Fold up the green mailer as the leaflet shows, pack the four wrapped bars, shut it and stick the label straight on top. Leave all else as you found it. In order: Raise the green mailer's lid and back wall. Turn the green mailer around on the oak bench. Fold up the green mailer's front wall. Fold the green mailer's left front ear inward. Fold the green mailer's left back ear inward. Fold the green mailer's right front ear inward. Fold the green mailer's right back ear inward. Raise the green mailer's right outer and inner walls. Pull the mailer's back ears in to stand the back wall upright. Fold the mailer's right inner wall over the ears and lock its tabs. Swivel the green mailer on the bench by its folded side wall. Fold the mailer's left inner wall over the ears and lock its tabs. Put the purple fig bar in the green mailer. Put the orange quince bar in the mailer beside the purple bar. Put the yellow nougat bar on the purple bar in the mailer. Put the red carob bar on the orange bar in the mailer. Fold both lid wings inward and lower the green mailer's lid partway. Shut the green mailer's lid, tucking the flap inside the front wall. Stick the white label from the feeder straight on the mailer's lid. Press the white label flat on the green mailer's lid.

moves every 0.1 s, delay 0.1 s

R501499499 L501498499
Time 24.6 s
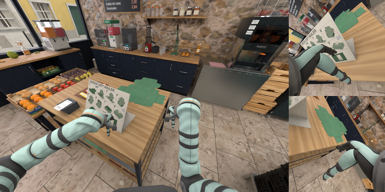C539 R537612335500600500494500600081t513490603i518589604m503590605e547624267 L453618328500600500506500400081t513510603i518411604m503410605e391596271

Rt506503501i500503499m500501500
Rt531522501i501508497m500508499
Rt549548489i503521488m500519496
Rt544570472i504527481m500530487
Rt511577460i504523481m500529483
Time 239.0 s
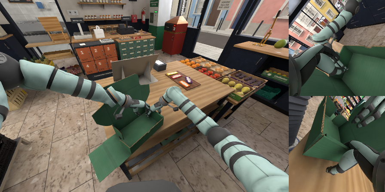C542 R515633345494600499402494481055t513505604i518573605m503573605e578599292 L498609332523597507407524472031t513482604i518439605m504439605e417526295

L499498499
R500498498
hold
hold
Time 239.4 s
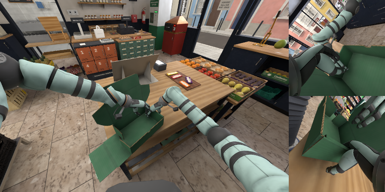C542 R515633345495600499402494481055t513505604i518573605m503573605e578599292 L498609332523597507407524472031t513482604i518439605m504439605e417526295

L491500477501496494500
L481500457503493489500
L469498453504495489500
L462498456503498491500
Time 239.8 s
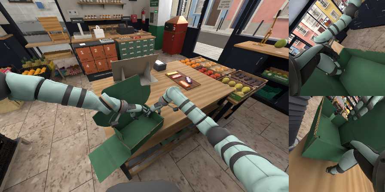C542 R515633345494600499402494481055t513505604i518573605m503573605e578599291 L496609325528596509410530469031t513482604i518439605m504439605e401537290

L459500459502500493500
L456500462502502495500
L453500468501503496500
L449500474500503497500
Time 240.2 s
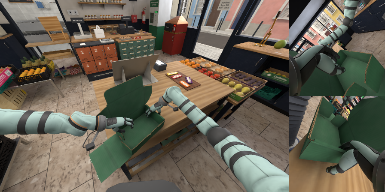C542 R516633345495600499402495481055t513505604i518573605m503573605e579599292 L480609308539591515415542468031t513482604i518439605m504439605e379547270

L446500479500503498500
L445500484500502498500
L445499492500501498500
L446499501500501498500
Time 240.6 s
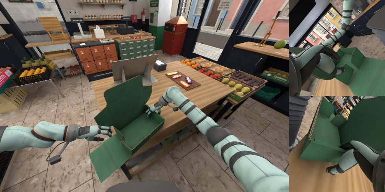C542 R515633345495600499402494481055t513505604i518573605m503573605e579599292 L454609297544588516416547472031t513482604i518439605m504439605e370539247

L447499513500499499500
L448498522499497499500
L450497527500497499500
L454497526500497499500
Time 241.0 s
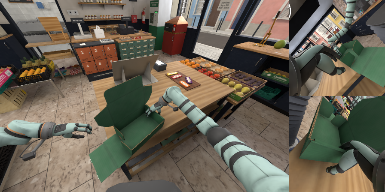C542 R515633345495600499402494481055t513505604i518573605m503573605e579599292 L431608302546587516418549470031t513482604i518439605m504439605e368536239

L472497516500497499500
L491498505
hold
hold
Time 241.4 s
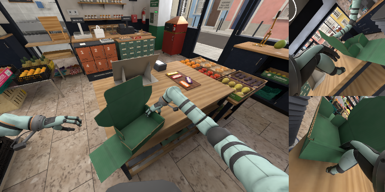C542 R516633345495600499402495481055t513505604i518573605m503573605e579599292 L418608310547586518420551468031t513482604i518439605m504439605e369537240

hold
hold
L501498499
L502498499
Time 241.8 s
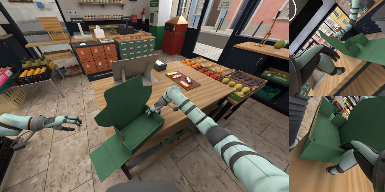C542 R515633345495600499402495481055t513505604i518573605m503573605e579599292 L418608310547586518420550467031t513482604i518439605m504439605e368537240

hold
L502498499
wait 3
B500499501
B500498502
R501499498500501500500 B500497503
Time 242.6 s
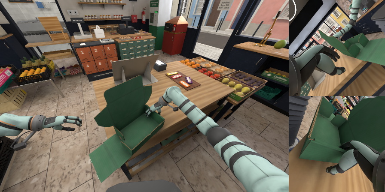C542 R516633345495600499402495481055t513505604i518573605m503573605e579599292 L418608310547586518420550467031t513482604i518439605m504439605e369537240

R502499497 B501496505
R502498497500501500500 B501495506
R501498498500501500500 B501495507
R501499497500502500500 B501494508
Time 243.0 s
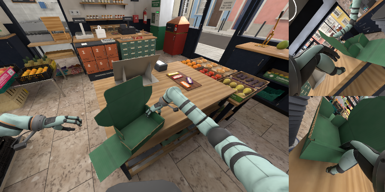C542 R516633345495600499402495483055t513505604i518573605m503573605e579600291 L418607310547586518420550467031t513482604i518439605m504439605e369537240

R501499497 B501492509
R502498497500502501500 B500491510
R503498496500502501500 B501491511
R502499495500502500500 B501491512
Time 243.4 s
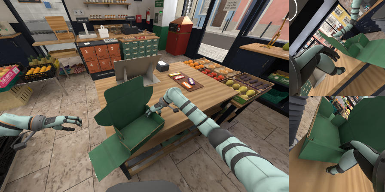C542 R516633344495600499401494485055t513505604i518573605m503573605e581600290 L418608310547586518420550467031t513482604i518439605m504439605e369537240

R501499496500503500500 B501490512
R501498496500503500500 B502488513
R501499496500503500500 B502487515
R502499496500503500500 B501487516
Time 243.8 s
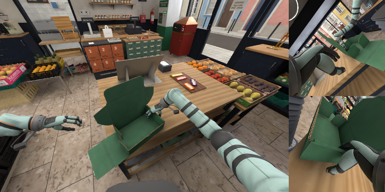C542 R516633342495600499401495489055t513505604i518573605m503573605e582601289 L418608310547586518420551467031t513482604i518439605m504439605e369537240

R502499495500503500500 B501487516
R501498494500503500500e501506495 B502486516
R501498494500503500500 B502486517
R501499495500504500500 B502485518
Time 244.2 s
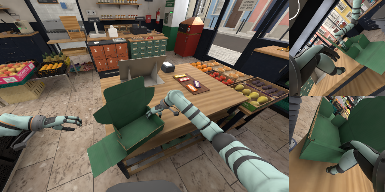C542 R516633341495600499400495494055t513505604i518573605m503573605e583603287 L418607310547586518420550467031t513482604i518439605m504439605e368537240

R501499495500504500500 B502485518
R502499494500504501500 B502484519
R502499494500504501500 B502484519
R502499494500504500500 B502484520
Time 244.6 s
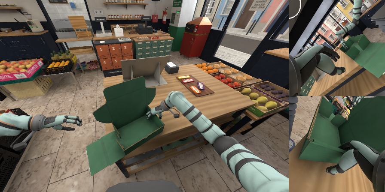C542 R516633338495600500400495500055t513505604i518573605m503573605e585605284 L418607310547586518420550467031t513482604i518439605m504439605e369537240

R500499494500504500500 B502483520
R500499494500503500500 B502483520
R501498494500504500500 B503484520
R500498494500504500500 B503483520
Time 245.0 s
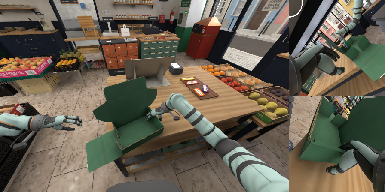C542 R516633336495600500400495505055t513505604i518573605m503573605e587606283 L418607310547586518420550467031t513482604i518439605m504439605e369537239

R500499495500504500500 B502483520
R501499494500504500500 B502483520
R501499493500504500500 B502483520
R501499494500504501500 B502484520
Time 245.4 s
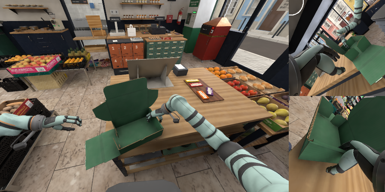C542 R516633334495600500401495512055t513505604i518573605m503573605e588607280 L418607310547586518420550467031t513482604i518439605m504439605e368537240

R501499495500504501500 B502484519
R499498495500504500500 B502484519
R500498494500503500500 B502484519
R500499494500503500500 B502485518
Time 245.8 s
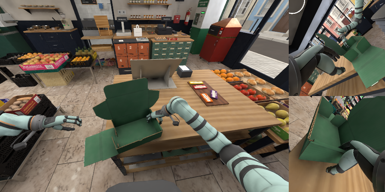C542 R516633332495600501402494519055t513505604i518573605m503573605e589609278 L418607310547586518420550467031t513482604i518439605m504439605e368537240

R500499495500504500500 B502485518
R500498495500504500500 B502486517
R500499495500503500500 B502486517
R499499495500503500500 B502487516
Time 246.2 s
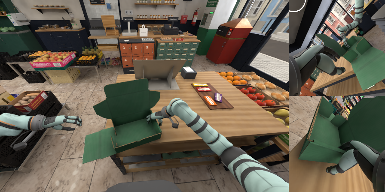C542 R515633330495600501403495523055t513505604i518573605m503573605e590610277 L418607310547586518420550467031t513482604i518439605m504439605e369537239

R499499495500503500500 B501488515
R500499496500503500500 B501488514
R500498495 B501488514
R500498496500502500500 B501489513
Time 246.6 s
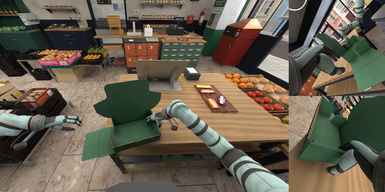C542 R515633328495600501404495529055t513505604i518573605m503573605e591610275 L418607310547586518420550467031t513482604i518439605m504439605e368537240

R500499497500503500500 B502491511
R500499497 B502491510
R499499497500502500500 B501492510
R500499497 B500493509
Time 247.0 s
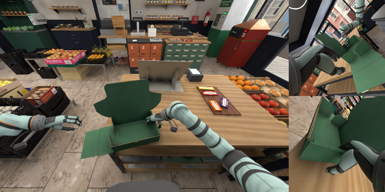C542 R515633327495600501405495532055t513505604i518573605m503573605e591611274 L418607310547586518420550467031t513482604i518439605m504439605e368537240

R500498496500501500500 B500494508
R500498496500501500500 B501494506
B501495505
R501499499500501501500 B500497504
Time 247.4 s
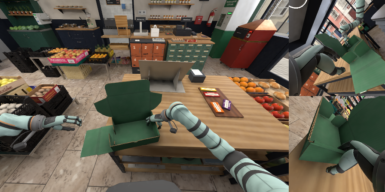C542 R514633326495600501406495534055t513505604i518573605m503573605e591611273 L418607310547586519420550467031t513482604i518439605m504439605e368537240

B500498503
B501498502
hold
R502499500 B500499501
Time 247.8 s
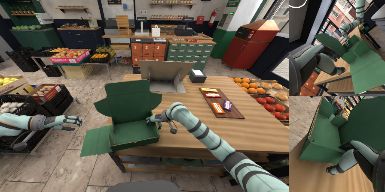C542 R514633326495600501406494535055t513505604i518573605m503573605e591612273 L418607310547586518420550467031t513482604i518439605m504439605e368537240

R502499500501501500500 B499498503
B499496506
R500498498500501500500 B499494508
R500499498500502500500 B499492509
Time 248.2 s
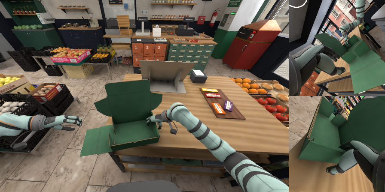C542 R515633326495600502407494535055t513505604i518573605m503573605e592612272 L418607310547586518420550467031t513482604i518439605m504439605e369537239

R500499499500503500500e495503498 B499490511
R500499499500503500500 B498488513
R500499499500503500500 B498487515
R499498498500503500500 B498487516
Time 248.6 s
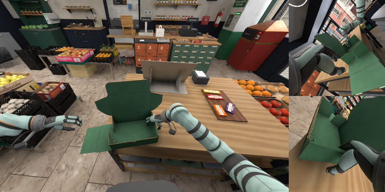C542 R514633326495600502408495539055t513505604i518573605m503573605e590613271 L418607310547586518420550467031t513482604i518439605m504439605e369537240

R498498498500503500500 B498486516
R498499499500503500500 B498485517
R499499499500504500500 B498484518
R499499499500504501500 B498484518
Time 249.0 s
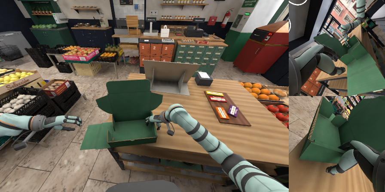C542 R513633326495600502410495543055t513505604i518573605m503573605e589614271 L418607310547586518420550467031t513482604i518439605m504439605e369537240

R500499499500503501500 B498484518
R499498499500503500500 B498485518
R498498499500503500500 B499486517
R498499499501503500500 B499487516
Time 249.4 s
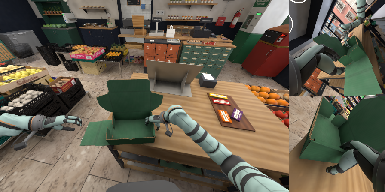C542 R512633325495600502412495548055t513505604i518573605m503573605e588614271 L418607310547586518420550467031t513482604i518439605m504439605e368537240

R499499499500503500500 B498487514
R499498499500503500500 B498489513
B499491511
R499499499500502500500 B499492509
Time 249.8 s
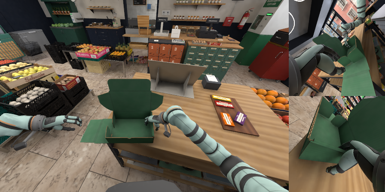C542 R511633325495600503415494552055t513505604i518573605m503573605e587615270 L418607310547586518420550467031t513482604i518439605m504439605e368537240

B499493507
B499495505
hold
R500498499500501500500 B500499501
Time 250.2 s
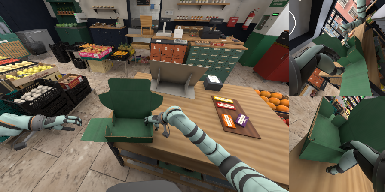C542 R511633325495600502416495554055t513505604i518573605m503573605e587615270 L418607310547586518420550467031t513482604i518439605m504439605e368537240

B500499501
B500499502
B500498503
R501499499501501500500 B500497504
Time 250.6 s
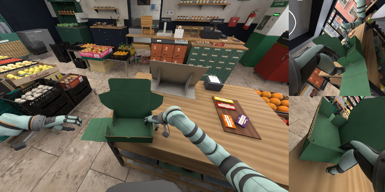C542 R511633325495600502416495554055t513505604i518573605m503573605e587615270 L418607310547586518420550467031t513482604i518439605m504439605e369537240

B499496505
R501498499500501500500 B499495506
R500498499500502500500 B499494507
B499493508
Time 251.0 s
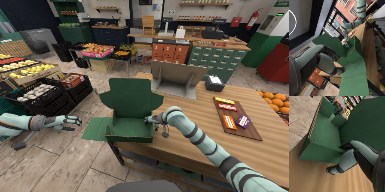C542 R511633325496600503417495555055t513505604i518573605m503573605e587616270 L418607310547586518420550467031t513482604i518439605m504439605e368537240

R500499499500501500500 B499492508
R500499499500502500500 B499492509
R500499499500502500500 B499492510
R499498499500502500500 B499491511
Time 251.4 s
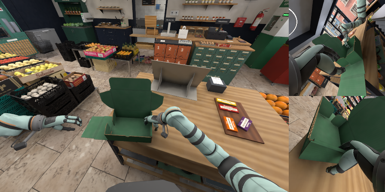C542 R510633325496600503418495558055t513505604i518573605m503573605e586616270 L418607310547586518420550467031t513482604i518439605m504439605e368537240

R499498499500502501500 B499490511
R499499499500502501500 B499490511
R500499499500503500500 B498490512
R500499499500503500500 B498490512
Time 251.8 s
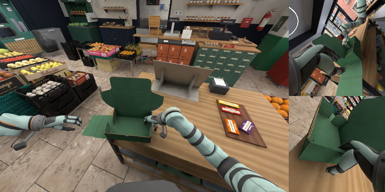C542 R510633326495600503420495560055t513505604i518573605m503573605e585617270 L418607310547586518420550467031t513482604i518439605m504439605e369537240

R499498499501502500500 B499490512
R499499499500502500500 B499489512
R500499500500503500500 B499489512
R500499499 B499490512
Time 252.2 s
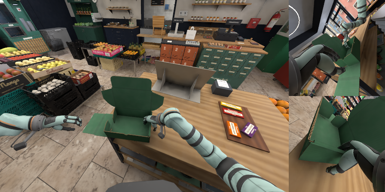C542 R509633326496600504422494563055t513505604i518573605m503573605e584617270 L418607310547586518420550467031t513482604i518439605m504439605e369537240

R499499499500502500500 B498490512
R499498499500502500500 B498490512
R500498499500502500500 B499490511
R500499499500502500500 B499491510
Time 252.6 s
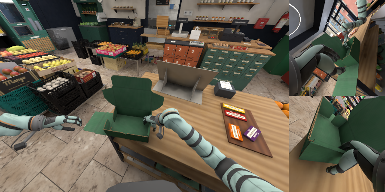C542 R508633325496600503425495566055t513505604i518573605m503573605e583618269 L418607310547586518420550467031t513482604i518439605m504439605e368537240

R500499500500502500500 B499492510
R500499500500502500500 B499492509
R499498499500502500500 B499492508
R500498499500502500500 B499493508
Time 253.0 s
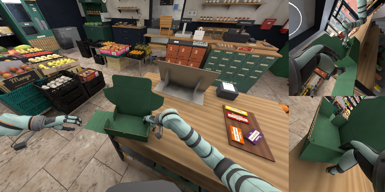C542 R508633326496600503427495568055t513505604i518573605m503573605e582618269 L418607310547586518420550467031t513482604i518439605m504439605e368537240

B499494507
R500499499501501500500 B499495506
B499496505
R500499499500501500500 B500497504
